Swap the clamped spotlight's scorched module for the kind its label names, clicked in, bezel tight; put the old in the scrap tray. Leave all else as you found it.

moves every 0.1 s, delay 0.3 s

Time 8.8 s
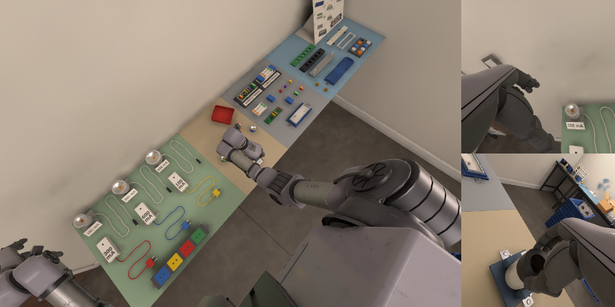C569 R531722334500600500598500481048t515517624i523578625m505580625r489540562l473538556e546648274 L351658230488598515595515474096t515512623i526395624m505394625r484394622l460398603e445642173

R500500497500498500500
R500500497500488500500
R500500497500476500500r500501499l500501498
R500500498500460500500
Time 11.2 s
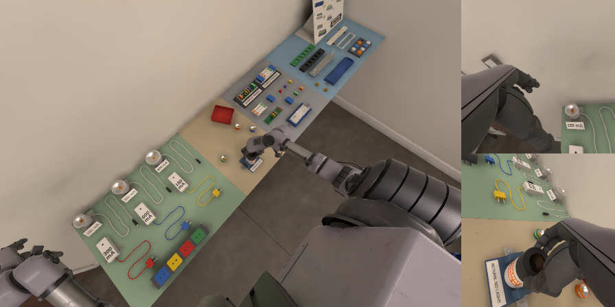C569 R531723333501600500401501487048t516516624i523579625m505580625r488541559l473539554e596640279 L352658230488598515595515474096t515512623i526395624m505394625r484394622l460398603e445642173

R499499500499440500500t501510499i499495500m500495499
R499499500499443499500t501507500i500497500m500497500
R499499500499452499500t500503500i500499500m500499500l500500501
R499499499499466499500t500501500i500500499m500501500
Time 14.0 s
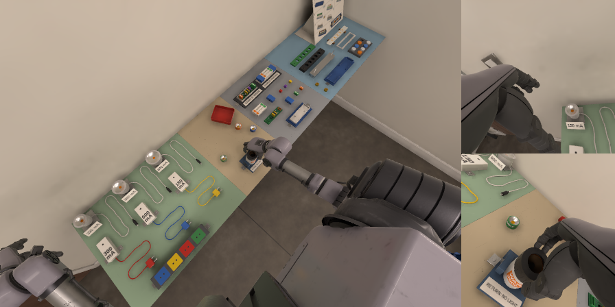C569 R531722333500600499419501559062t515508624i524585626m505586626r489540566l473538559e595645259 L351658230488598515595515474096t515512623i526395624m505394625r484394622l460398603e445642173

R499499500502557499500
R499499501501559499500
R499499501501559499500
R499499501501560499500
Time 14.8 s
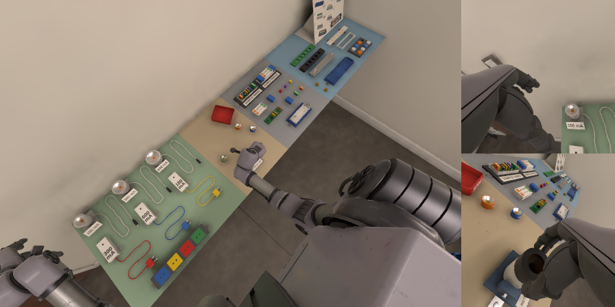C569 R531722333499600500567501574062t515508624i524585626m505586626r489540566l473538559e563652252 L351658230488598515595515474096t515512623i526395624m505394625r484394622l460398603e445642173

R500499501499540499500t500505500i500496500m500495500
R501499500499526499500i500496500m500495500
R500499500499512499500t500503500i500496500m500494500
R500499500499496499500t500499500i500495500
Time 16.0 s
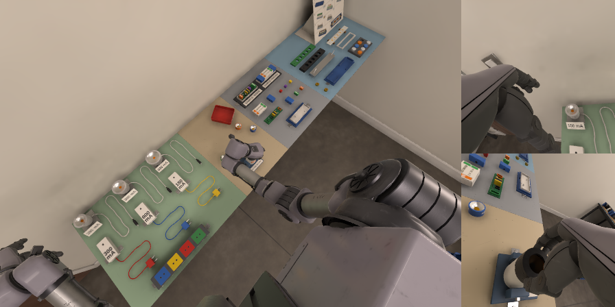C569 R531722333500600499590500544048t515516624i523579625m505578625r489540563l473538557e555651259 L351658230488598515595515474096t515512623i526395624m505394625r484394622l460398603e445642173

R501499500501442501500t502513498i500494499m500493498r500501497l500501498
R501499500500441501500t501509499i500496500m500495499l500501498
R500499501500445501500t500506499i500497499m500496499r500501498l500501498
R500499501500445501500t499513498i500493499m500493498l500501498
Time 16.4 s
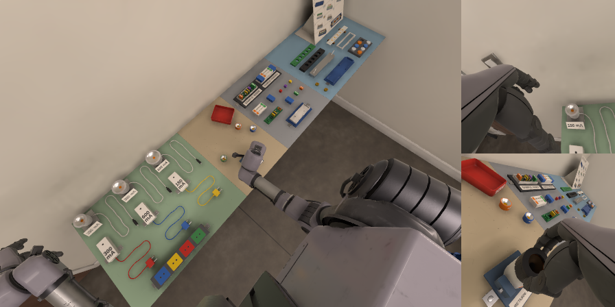C569 R531722333501600499538500593049t515515624i523579625m505579625r489540559l473538555e572651248 L351658230488598515595515474096t515512623i526395624m505394625r484394622l460398603e444642173

R500499500500447501500t500524495i499488498m500488497r500501500l500501499
R500499501499448501500t502538489i499481497m500482495
R500499501499449500500t504542486i498478496m500479494r500501500
R500499501499449500500t504542486i498477495m500478493
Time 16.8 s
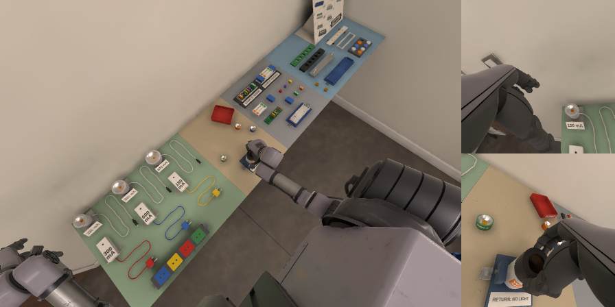C569 R531722333501600500451500587051t516514624i523580625m505579625r488542556l472539552e589647251 L351658230488598515595515474096t515512623i526395624m505394625r484394622l460398603e444642173

R500499501499445500500t503539488i498479496m500479494l500500499
R500499501498442500500t503535490i499481497m500482495
R500499501498441500500t502528494i499485498m500485497r500500499
R500499501498442500500t501520496i499489499m500489498l500501500
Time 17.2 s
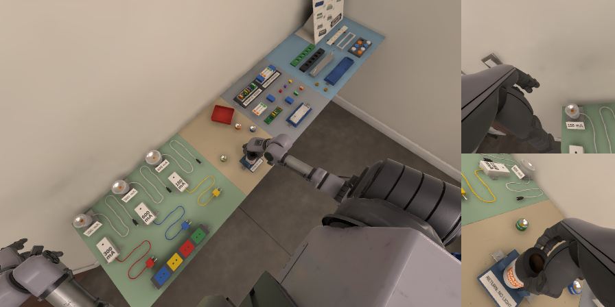C569 R531722333501600501405501533048t515516624i523579625m505578625r488543556l472540552e599642267 L351658230488598515595515474096t515512623i526395624m505394625r484394622l460398603e445642173

R500499501499441500500t501514498i499492500m500492499
R499499500499441500500t500510499i500493500m500493499
R499499500499441499500t500511499
R500499500499441498500t500514498i499492499m500492498
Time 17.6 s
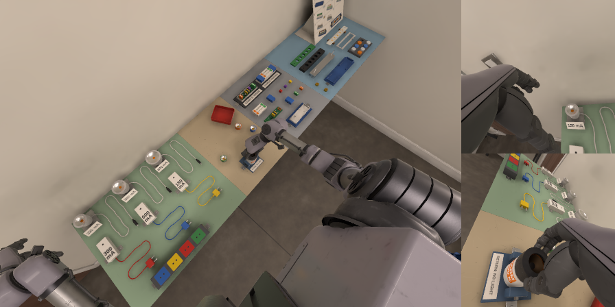C569 R531722333500600501412501452049t515515624i523580625m505579625r488543556l472540551e589641285 L351658230488598515595515474096t515512623i526395624m505394625r484394622l460398603e445642173

R500499500499450498500t500506500i500497500m500497500
R499499500499462499500t500501500i500501500m500501500
R499499500500477499500t501500500
Rt500500499i500501500m500501500
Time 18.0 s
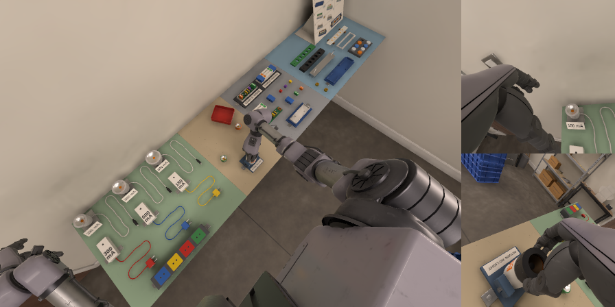C569 R531722333499600501476500403050t515514624i523580626m505579625r488543555l472541551e566643292 L351658230488598515595516474096t515512623i526395624m505394625r484394622l460398603e445642173

R500499500t500499500i500501500m500501500
Rt499498500i500503500m500503500
Rt499494500i501505500m500506500r500499502l500499502
Rt499496500m500504500r500499505l500499504
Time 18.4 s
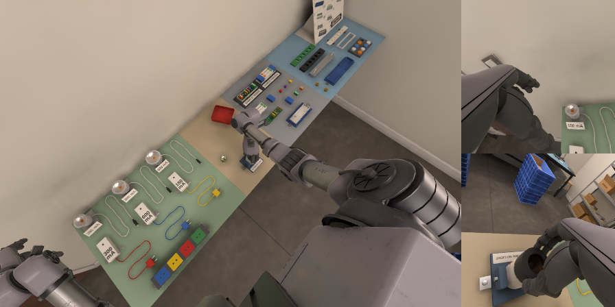C569 R531722333499600500512500401053t516512624i524581626m505580625r488543555l472541551e556643292 L351658230488598515595515474096t515512623i526395624m505394625r484394622l460398603e445642173

Rt500498500i500501500r500499506l500499504
R500500500500509500500r500499505l500499504
R500500500500521500500r500499505l500499504
R502500501500537500500r500499504l500499503
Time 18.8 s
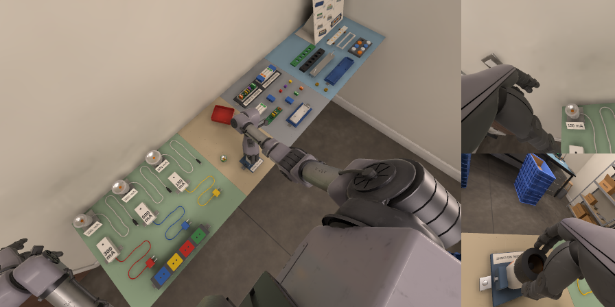C569 R531722333500600500512500401063t515508624i524586626m505585625r488542559l472540554e556643292 L351658230488598515595515474096t515512623i526395624m505394625r484394622l460398603e445642173

R501501500500550500500l500499503
R502500500500558500500
R501500499500560501500r500500501
R500500499500559502500
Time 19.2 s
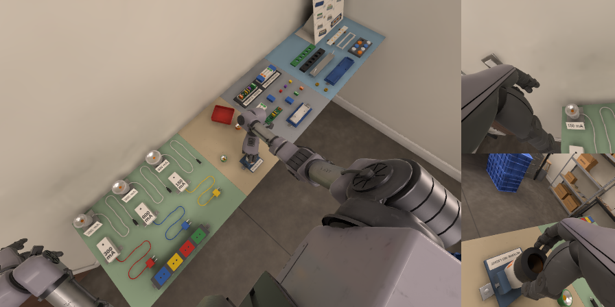C569 R531722333500600500485501401062t515508624i524585626m505585625r489540564l473539558e563643292 L351658230488598515595515474096t515512623i526395624m505394625r484394622l460398603e445642173

R500500499500560502500
R500500499500560501500
R500500499501560501500
R500500500501558501500
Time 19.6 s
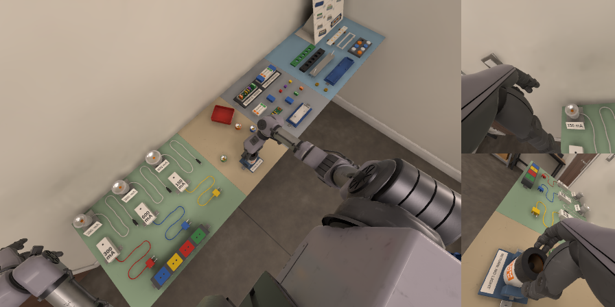C569 R531722334501600500412501453062t515508624i524585626m505585625r489540566l473538560e586641287 L351658230488598515595515474096t515512623i526395624m505394625r484394622l460398603e444642173

R500499499501554501500
R499499500501552501500
R499500499502551500500
R499500500502552500500
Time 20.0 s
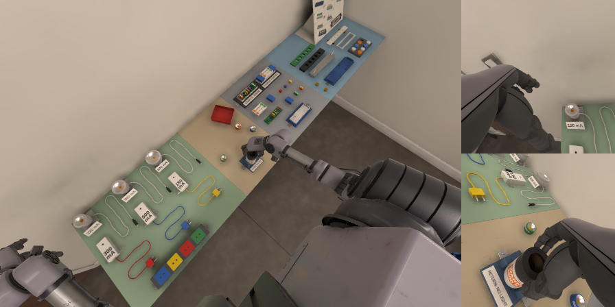C569 R531722333501600499403501523062t515508624i524585626m505585625r489540566l473538560e599641271 L351658230488598515595515474096t515512623i526395624m505394625r484394622l460398603e444642173

R499500499502552500500
R499500500501554499500
R499501500501557499500
R499500501501557499500
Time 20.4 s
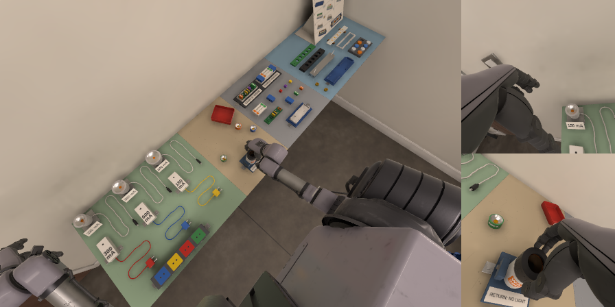C569 R531722333500600499443501582062t515508624i524585626m505585625r489540566l473538560e592646254 L351658230488598515595515474096t515512623i526395624m505394625r484394622l460398603e445642173

R499500500501560499500
R499499500501560499500
R499499500500560499500
R500499501500560499500
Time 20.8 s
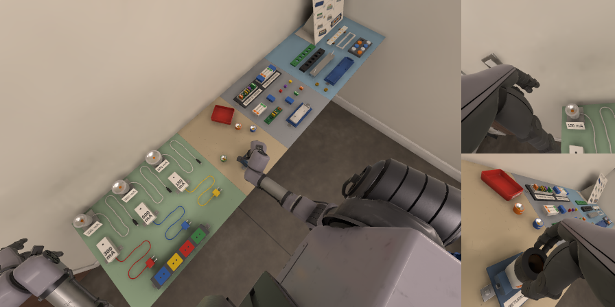C569 R531722333499600499528501596062t515508624i524585626m505585625r489540566l473538560e576650248 L351658230488598515595515474096t515512623i526395624m505394625r484394622l460398603e445642173

R500499501499560499500
R500499500499557498500t500502500i500499500m500498500
R500499500499547498500t500506500i500496500m500495500
R500499500499536499500m500495500
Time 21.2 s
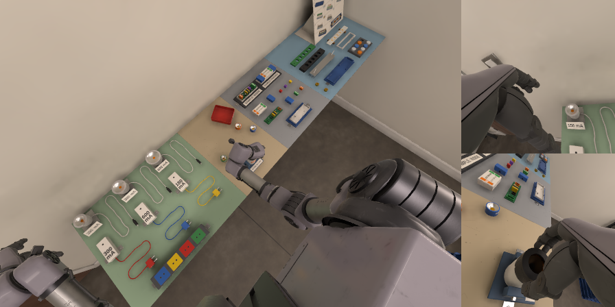C569 R531722333498600501590501543062t515508624i524585626m505585625r489540566l473538560e557652257 L351658230488598515595516474096t515512623i526395624m505394625r484394622l460398603e445642173

R501499500499520499500t500505500i500496500m500495500
R501500499499505499500t500504500i500495500m500499500
R500500499499489500500t500499500i500495500
R500500499500476500500t501520497i499491499m500490497r500500499l500500499
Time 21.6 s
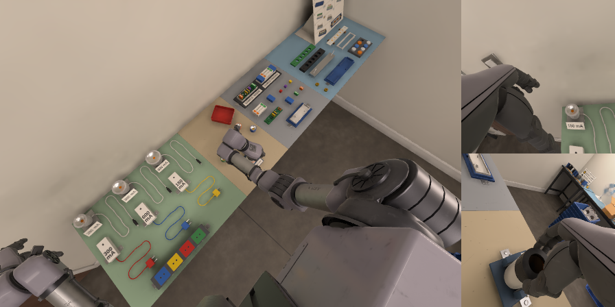C569 R531722334499600501599501487055t515512624i524582626m505582626r489540566l473538560e547649271 L351658230488598515595516474096t515512623i526395624m505394625r484394622l460398603e445642173

R500500500500461500500t503540489i499481497m500480494r500500497l500500497
R499501499500448500500t505554477i498473493m500473490
R500500499500442500500t505550480i498475493m500475491r500500497l500500498
R501500499501440500500t505546483i498475494m500475492r500500497l500500498
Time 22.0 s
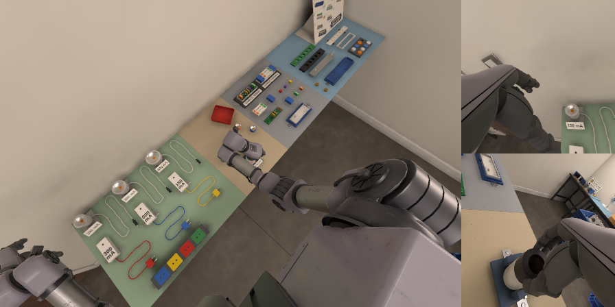C569 R531722334500600500600500504050t515514624i523579626m505579625r489540566l473538559e548649269 L351658230488598515595515474096t515512623i526395624m505394625r484394622l460398603e445642173

R501500499501440500500t504540487i498479495m500478494l500500498
R501500500500440500500t503532492i499484497m500483496r500500497l500500498
R501500500500441500500t502524495i499488498m500487497l500500498
R501500500501441501500t501516497i499492499m500491498r500501497l500501498
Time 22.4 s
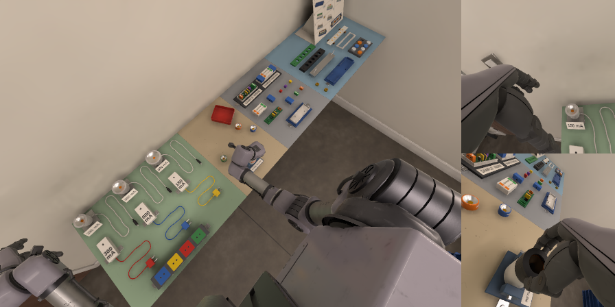C569 R531722333500600500566500575048t515516624i523578625m505579625r489540561l473538556e560652254 L351658230488598515595515474096t515512623i526395624m505394625r484394622l460398603e445642173

R501500500501442501500t501512498i500494499m500493499r500501497l500501498
R501500500500445501500t501509499i500496499m500495499l500501498
R501500500500447501500t501513499i500494500m500493499r500501499
R501500500500448501500t501522497i499490499m500489498l500501499
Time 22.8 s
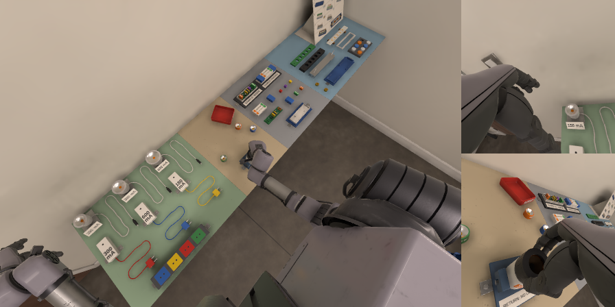C569 R531722333500600500489500599050t515514624i523579625m505579625r488541558l473539553e579650248 L351658230488598515595515474096t515512623i526395624m505394625r484394622l460398603e444642173

R501500501500448500500t502534492i499483498m500483496r500501501
R501501501499449500500t502541488i498480496m500480495r500501500
R501500501499448500500t502538489i499481496m500481495
R501500501499445501500t502536490i499483497m500482496
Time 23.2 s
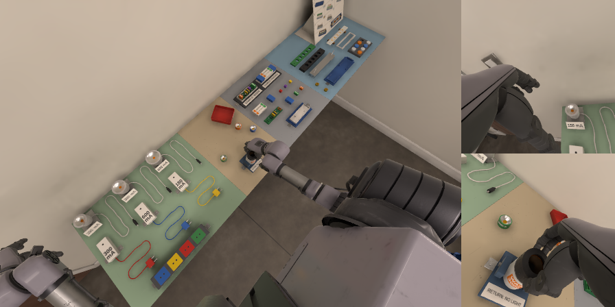C569 R531722333501600500424500564050t516514624i523579625m505579625r488542557l472540552e594645256 L351658230488598515595515474096t515512623i526395624m505394625r484394622l460398603e445642173

R500500501499442501500t501532492i499485497m500484496r500500499
R500500501499441500500t501527494i499487498m500487497
R500500501499442500500t500521497i499490499m500489498l500501499
R500500501499441500500t499516497i500492499m500492498
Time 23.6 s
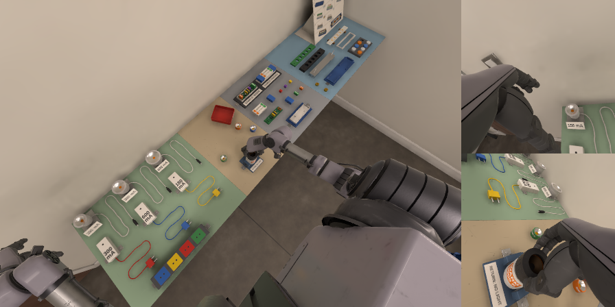C569 R531722333501600501400501494049t516515624i523578625m505579625r488543557l472540551e599640275 L351658230488598515595515474096t515512623i526395624m505394625r484394622l460398603e445642173

R499500501499439500500t499513498i500494499m500493499
R499500501499440499500
R499500501499445499500t500509499i500495499m500494499
R498499500499454499500t500502500i500499500m500498500
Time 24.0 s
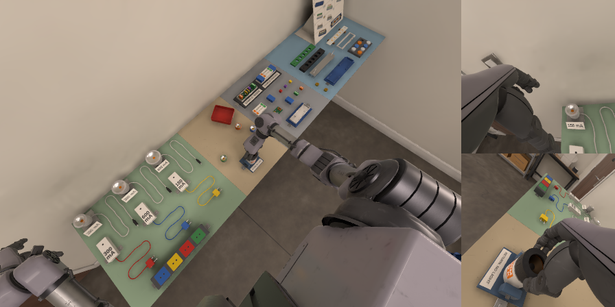C569 R531722333499600501438501422050t515515624i523579625m505580625r488543556l472541551e583642288 L351658230488598515595515474096t515512623i526395624m505394625r484394622l460398603e445642173

R499499500500468499500t500499500i500500501m500501500
R499500500500483499500i500501500
R499500500500493499500t499500500m500501500
Rt499500500i500501500m500501500
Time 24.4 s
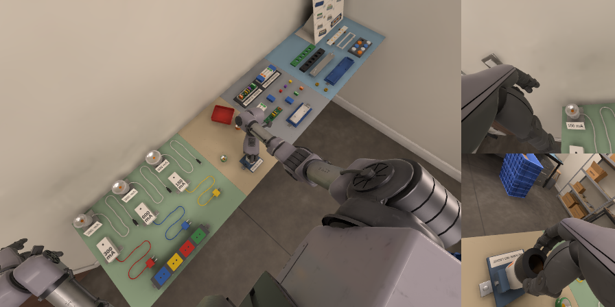C569 R531722333499600500497500400051t516514624i523580625m505580626r488543556l472541550e560643292 L351658230488598515595516474096t515512623i526395624m505394625r484394622l460398603e445642173

Rt500497500i500504500m500504500
Rt500494500i500505500m500505500r500499504l500498503
Rt500495500i500503500m500503500r500498506l500499504
R500500500500501500500t500498500r500497507l500499504
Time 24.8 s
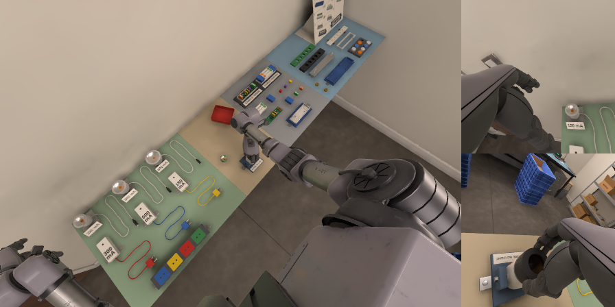C569 R531722333500600500513500401055t515512624i524582625m505582626r488543556l472541550e556643292 L351658230488598515595515474096t515512623i526395624m505394625r484394622l460398603e445642173

R500500500500510500500t500501500r500499505l500499505
R500500500500521500500r500500504
R501500500500537500500l500499504
R501501500500550500500l500499502
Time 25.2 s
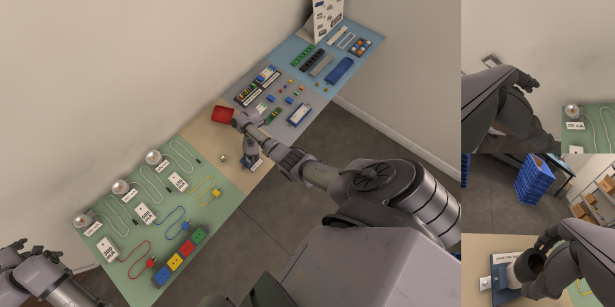C569 R531722333500600500511500401063t515507624i524585625m505585626r489540563l473539555e556643292 L351658230488598515595515474096t515512623i526395624m505394625r484394622l460398603e445642173

R502500500500557500500
R501500500500559501500
R500500499500560501500
R500500499500560501500
